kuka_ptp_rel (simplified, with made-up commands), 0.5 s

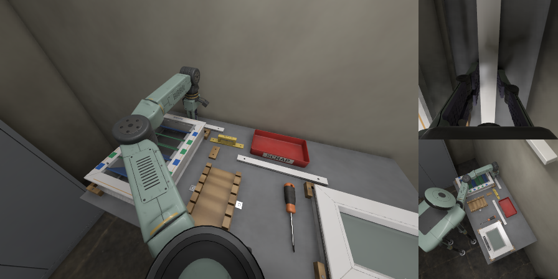R joints -35 98 86 63 85 97 86, 868 36 21, 0 0 -100, 91 -42 0, 27. Torso joints 575. Base. Head -4 44. Camera 238 -6 488, 72 -5 -70, -7 -100 0

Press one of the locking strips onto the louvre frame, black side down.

PTP_REL {A1 0.93, A2 2.84, A3 -1.45, A4 -2.37, A5 -1.56, A6 2.81, A7 0.97}
GRIP(0.0)
